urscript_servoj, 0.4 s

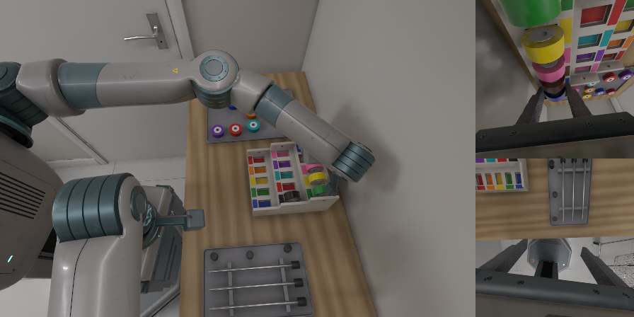R joints 98 17 -79 119 -77 98 -76, 442 -5 1061, 0 0 -100, 0 -100 0, 128. L joints 90 16 -108 48 72 -104 -50, 766 352 923, -12 63 -77, -98 -18 1, 48. Torso joints 690. Base. Camera 600 -58 1556, -8 47 -88, 99 11 -3
servoj([1.7082, 0.3018, -1.3793, 2.0821, -1.3434, 1.7084, -1.3329]) # right
rq_move(0) # right
servoj([1.5694, 0.2776, -1.8802, 0.8297, 1.2570, -1.8068, -0.8675]) # left
rq_move(158) # left
set_torso([0.690])
set_base([0.000, 0.000, 0.0000])

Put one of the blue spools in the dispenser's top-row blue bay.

servoj([1.5653, 0.2796, -1.8798, 0.8319, 1.2547, -1.8036, -0.8649]) # left
rq_move(166) # left
